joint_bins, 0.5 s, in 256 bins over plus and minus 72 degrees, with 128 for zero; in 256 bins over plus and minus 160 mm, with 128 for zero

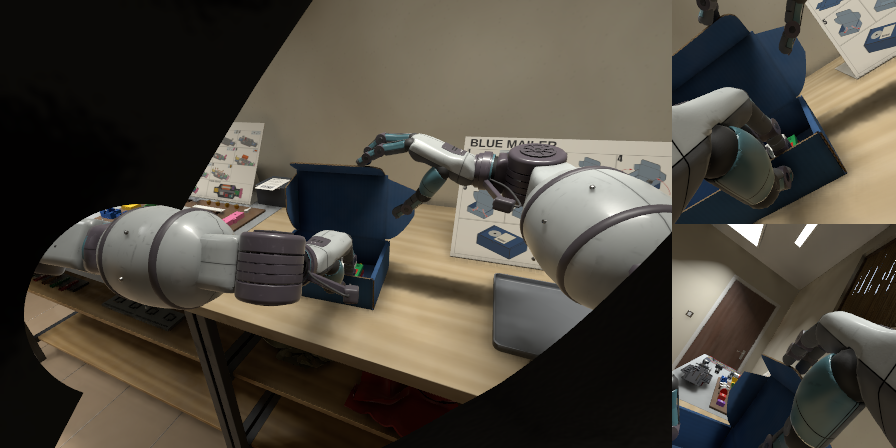R joints 49 38 -35 82 134 -63 -79, 703 -102 1070, 7 79 -61, 7 60 79, 101, tips 21 -2 153, 30 120 155, 6 118 155. L joints 56 26 -84 117 -12 -94 87, 579 -55 905, 39 3 -92, -92 -8 -39, 0, tips 21 -56 149, 32 -71 154, 5 -73 154. Torso joints 549. Base. Camera 116 -264 1279, 82 38 -43, 40 -92 -4

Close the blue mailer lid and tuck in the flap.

144 126 119 104 129 109 141 223 129 127 128 129 131 128 128 130 127 128 128 128 128 128 128 128 0 128 128 128 128 128 128 128 128 128 128 128 128 128
